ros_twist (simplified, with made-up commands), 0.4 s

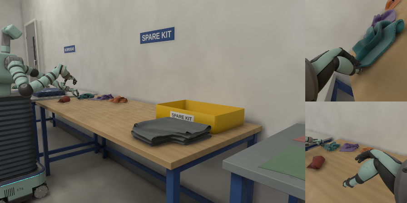R 404 -339 201, 4 64 -77, 100 2 7, 70, tips 12 -2 105, 18 81 105, 4 81 105. L 699 180 16, 39 -16 -91, -84 33 -42, 0, tips 13 -33 105, 18 -42 105, 5 -42 106. Base. Camera -340 -2166 349, 67 72 -16, 73 -68 0

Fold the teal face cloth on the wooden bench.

right_twist: {linear: {x: 0.000, y: 0.000, z: 0.000}, angular: {x: 0.00, y: 0.00, z: 0.00}}
right_gripper: {position: 0.070}
right_thumb: {thumb_x: 0.000, thumb_y: 0.000, thumb_z: 0.000}
right_index: {index_x: 0.000, index_y: 0.000, index_z: 0.000}
right_middle: {middle_x: 0.000, middle_y: 0.000, middle_z: 0.000}
left_twist: {linear: {x: 0.000, y: 0.000, z: 0.000}, angular: {x: 0.00, y: 0.00, z: 0.00}}
left_gripper: {position: 0.000}
left_thumb: {thumb_x: 0.000, thumb_y: 0.000, thumb_z: 0.000}
left_index: {index_x: 0.000, index_y: 0.000, index_z: 0.000}
left_middle: {middle_x: 0.000, middle_y: 0.000, middle_z: 0.000}
cmd_vel: {linear: {x: 0.000, y: 0.000}, angular: {z: 0.000}}
